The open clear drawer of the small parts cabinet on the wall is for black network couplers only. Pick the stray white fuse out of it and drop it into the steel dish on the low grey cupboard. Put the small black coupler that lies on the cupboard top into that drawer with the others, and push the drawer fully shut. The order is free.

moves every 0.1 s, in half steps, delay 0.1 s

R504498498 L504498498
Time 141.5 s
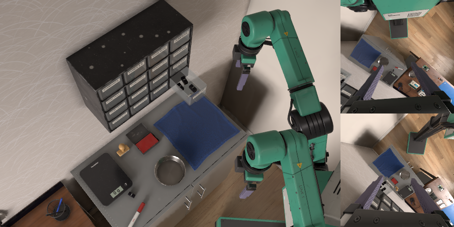C561 R558724407500600500493500400080e596695352 L551724321500600500493500400080e582700264

R504502498 L504502498
R502514497e499516502 L502514497e500516500
R502526497e499532502 L502528497e499532502
R502538497e498542499 L502540497e498542499
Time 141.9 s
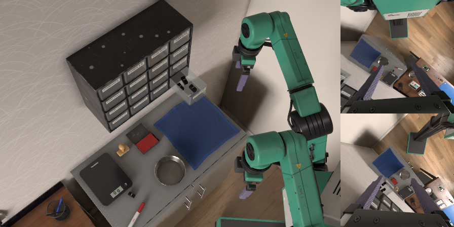C561 R558727407500600500493500400080e596696352 L551727321500600500493500400080e582701263

R502550497e499542494 L502550497e497542493
R502550497e499542494 L502550497e497542493
R502540497e498542499 L503542495e499540497
R504536498e499540502 L505538496e500540500
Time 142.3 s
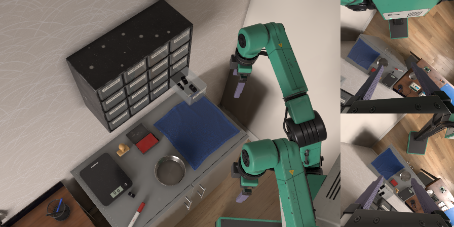C561 R558737407500600500493500400080e596705351 L551737321500600500493500400080e582710262

R504538498e499540502 L504538498e499540502
R502538497e500540500 L503538499e499542502
R502536497e499540502 L501536498e499542502
R502536497e499540502 L502538497e499540502
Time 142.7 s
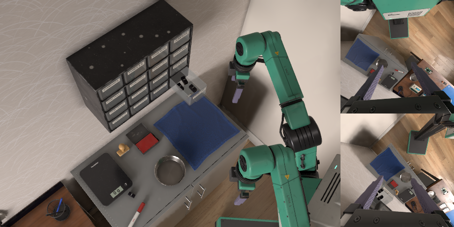C561 R558746407500600500493500400080e596714351 L551746321500600500493500400080e582718262

R502536497e499540502 L502538497e499540502
R502536497e499540502 L502536497e499540502
R504534498e499540502 L504534498e501540503
R504524498e500540507 L504526498e504540509
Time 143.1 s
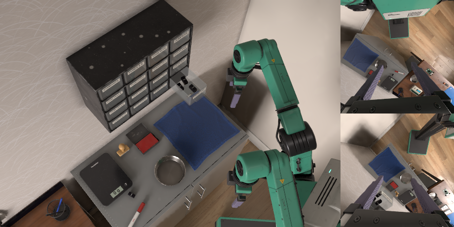C561 R558754407500600500493500400080e596723351 L551754321500600500493500400080e582727262

R504510498e499526509 L502512497e504526509
Le500510504
R502500497
hold
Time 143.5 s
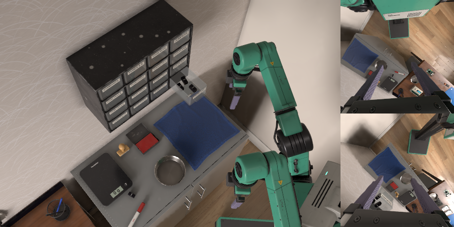C561 R558756408500600500493500400080e596728352 L551757321500600500493500400080e582732264

hold
R496500500501496503460
R485500505502490504460
R472500511503480507460
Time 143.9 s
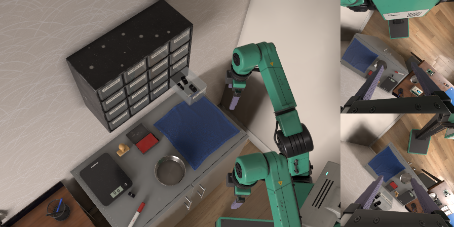C561 R557757408499600500495500400080e596728352 L551757321500600500493500400080e582732264

R463500514504474509460
R456500517504470512473
R452502517506470513500
R453502515506470513500
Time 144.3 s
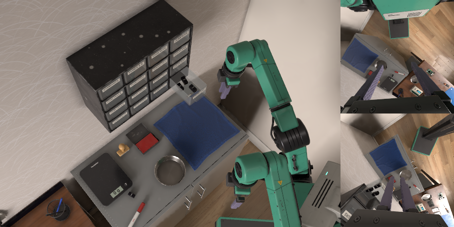C561 R548757411492600502515503401017e594729357 L551757321500600500493500400080e582732264

R453500515506468513500
R454500516506468513500e495510535
R453502515506470513500e494510536
R454502516506470513500 L504498498
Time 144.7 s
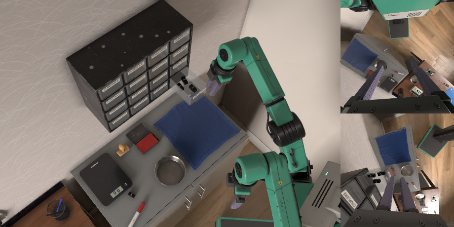C561 R537758415482598503537509408017e593731363 L551757321500600500493500400080e582732264

R455502514506470513500
R458502511506470513500
R460502510506472513500
R470502507504478509500
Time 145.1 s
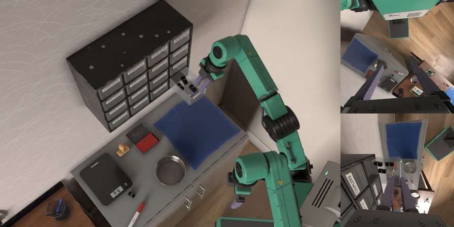C561 R527759419473596502556517419017e590734370 L551756321500600500493500400080e582732264

R482502503503486507500
R493498500
R501496498501498503500
hold
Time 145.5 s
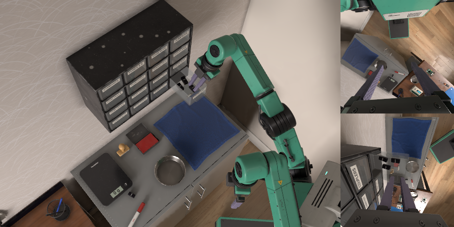C561 R523759420469595501562521425017e589736373 L551757321500600500493500400080e582732264

hold
hold
hold
R503498495
hold
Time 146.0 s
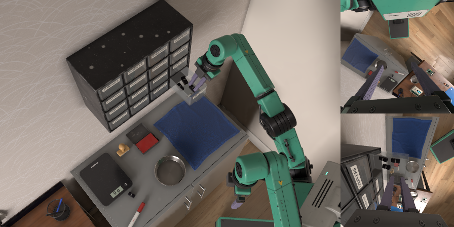C561 R523759420469595500562521425017e589736373 L551756321500600500493500400080e582732264

hold
hold
hold
hold
R498506503
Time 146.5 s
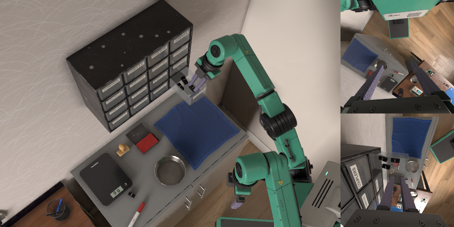C561 R523759420469595501562521425017e589735373 L551756321500600500493500400080e582732264

R492518509499500497500
R492542509495498492500
R493562507492498486500
R497566505489498484500
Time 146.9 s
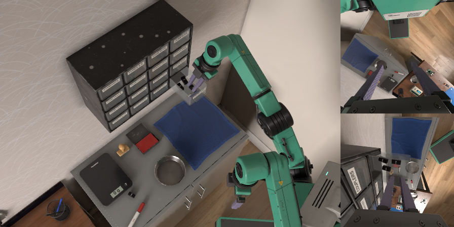C561 R522764422471596499563518425017e587738375 L551756321500600500493500400080e582732264

R500556500491498485500
R504540498495498490500
R506524494
R506510494
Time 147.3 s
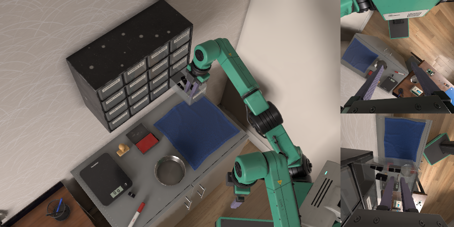C561 R521776423482598492566506425017e582743379 L551757321500600500493500400080e582732263

hold
hold
R502500497500500500483
hold
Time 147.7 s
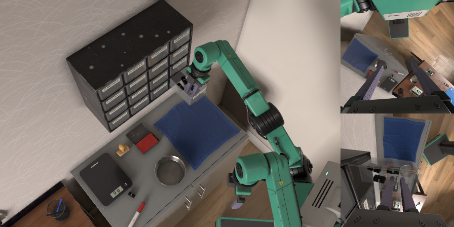C561 R521778423482598492566506425017e582743378 L551756320500600500493500400080e582732263

R502498497
hold
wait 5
R505496496
hold
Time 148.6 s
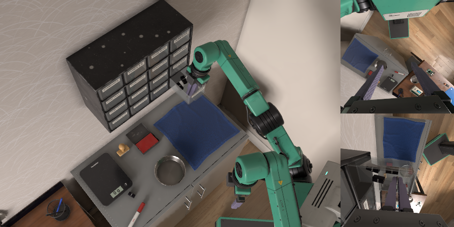C561 R521778423482598492566506425004e582743378 L551756321500600500493500400080e582732263

hold
hold
R502488497502500504500e507496504 L502500489
R502472497505502508500 L502500478
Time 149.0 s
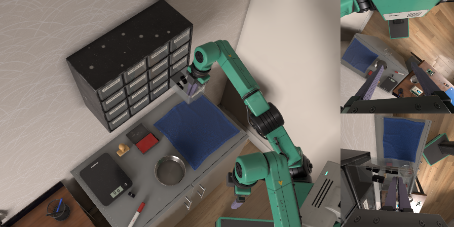C561 R521777423482598492566506425004e582742378 L551757321500600500493500400080e582732263

R502446497510504514500 L501498458e486500458
R500428496515504517500 L501498439e487500442
R500428493520506513500 L498498421e494500430
R496438488521510508500 L496500412e501502427
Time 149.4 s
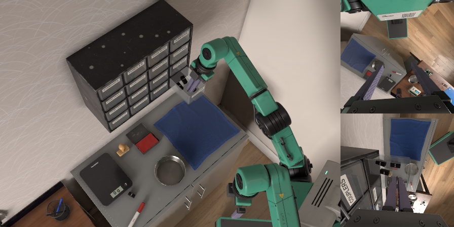C561 R521766423473596501563519424004e586738375 L550757311500600500493500400080e581732254

R480458468512514507500 L496500420e503506436
R463478446503516507500 L497498434e508504450
R459506434494516506500 L497498456e510502469
R460532432488516504500 L500500474e506500483
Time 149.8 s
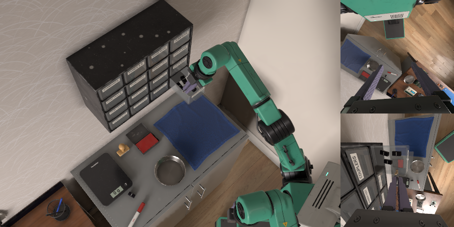C561 R515758414469594511553527420004e586735367 L549757295500600500493500400080e582732240

R469562440488516500500e482500439 L503500488e503500492
R477586450490516496500 L505498496
R483600459492516495500
R487602464492516495500
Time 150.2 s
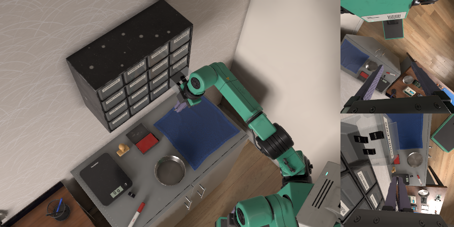C561 R508774402471595507543520412004e583734355 L549757293500600500493500400080e583732237

R491606469493514493500
R494606472493512493500
R494606475493512493500e475520487
R494606475495514492500e475522491
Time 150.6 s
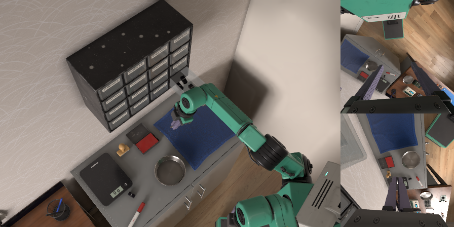C561 R506797396476597504534513407004e578738347 L549757293500600500493500400080e583732237

R495606473494514494500
R497606472494514494500
R497606472496514495500
R497604472498514496500
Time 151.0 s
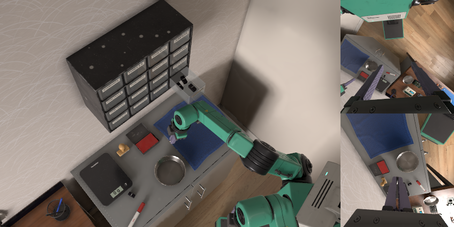C561 R504821390482598502525507403004e573743345 L549757293500600500493500400080e583732237

R499604468497514498500e473532497
R500604467498516499500e475532498
R500604467499516502500
R501604468499516502500
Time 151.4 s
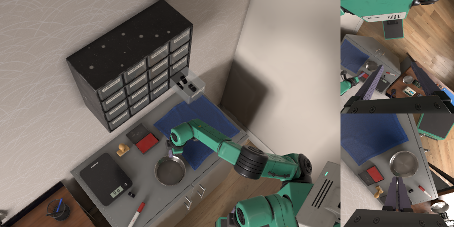C561 R503845384485599503513505401004e567750343 L549757293500600500493500400080e583732237

R501604472499514502500
R501604477500514500500e469558497
R500596486499512502500e471564493
R502584494499508502500e476562497
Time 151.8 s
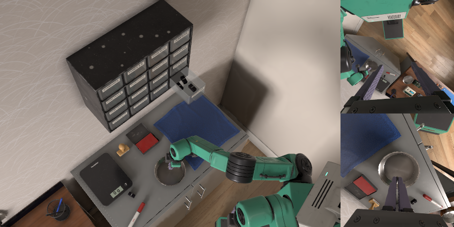C561 R503868378485599503502504400004e561760342 L549757293500600500493500400080e583732237

R501560498499504502500e485546502
R500534500499502502528e491530504
R503514499
R503502499
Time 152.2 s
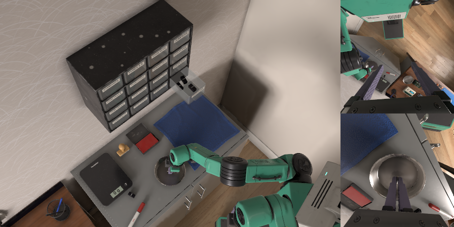C561 R503880378485599503499503400010e557770342 L549757293500600500493500400080e583732237

hold
hold
hold
hold
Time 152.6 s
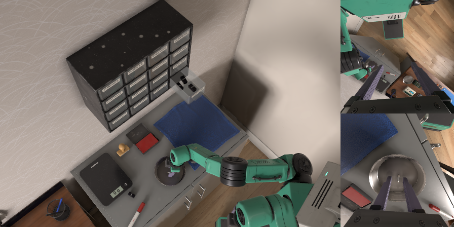C561 R503880378485599503499503400032e557771342 L549757293500600500493500400080e583732237

hold
R502498501 L506498499
hold
R502498501
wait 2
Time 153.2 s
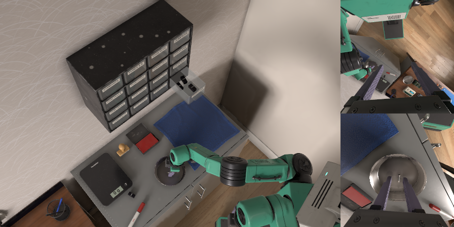C561 R503880378485599503499503400032e557771342 L549757293500600500493500400080e583732237

R501488498
R501478498501504503500
R497468498500510504500
R488464493500514507500
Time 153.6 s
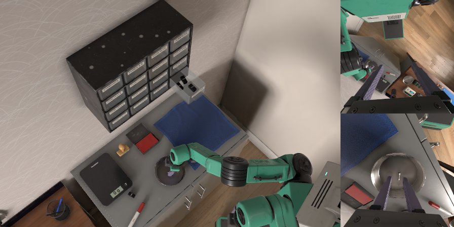C561 R502877378483599503497503400032e557769342 L549757293500600500493500400080e583732237

R466468479500518512500
R443476464498522515500
R425482455497524519500
R414486448497526524500
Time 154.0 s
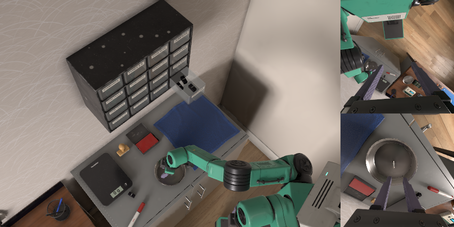C561 R493871373475597505482501402032e559768338 L550757293500600500493500400080e583732237

R413490447498526525500
R415492447498524525500e495532490
R419494449496522528500e494530498
R424494452496522528500e496536495
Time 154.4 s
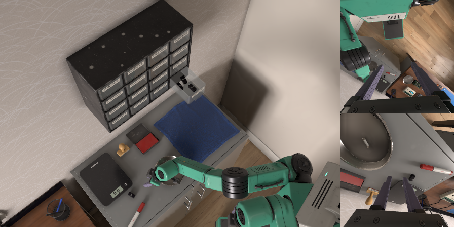C561 R474869361460591510465495407032e558774333 L549757293500600500493500400080e583732237

R433496456497520527500e495538497
R445498460497516524500e496534502
R460496473495510518500e497526505
R476496485497506512500e498520503
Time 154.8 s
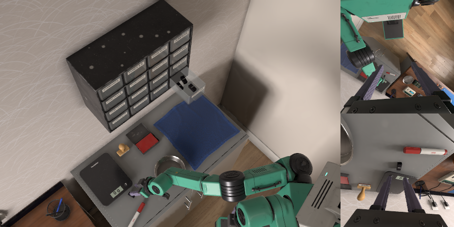C561 R460869352446583514454485413032e557781333 L549757293500600500493500400080e583732237

R490498494e497514505
hold
hold
R504498500
